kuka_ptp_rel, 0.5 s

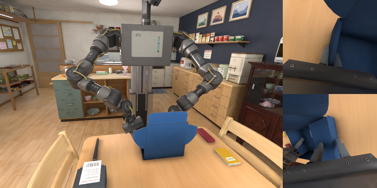R joints 50 29 -92 92 -37 -26 131, 456 -83 794, 18 43 -89, 3 -90 -43, 41. L joints 48 24 -106 88 -25 -59 128, 464 150 731, 48 2 -88, 3 -100 0, 9. Torso joints 861. Base. Camera 1139 -186 1290, -94 14 -31, 14 99 2

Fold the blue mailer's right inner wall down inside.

R: PTP_REL {A1 -0.61, A2 -7.42, A3 -2.89, A4 -1.50, A5 -2.66, A6 -18.74, A7 2.75}
R: GRIP(40.8)
L: PTP_REL {A1 -0.02, A2 -0.02, A3 0.05, A4 0.03, A5 -0.05, A6 -0.08, A7 0.00}
L: GRIP(0.0)
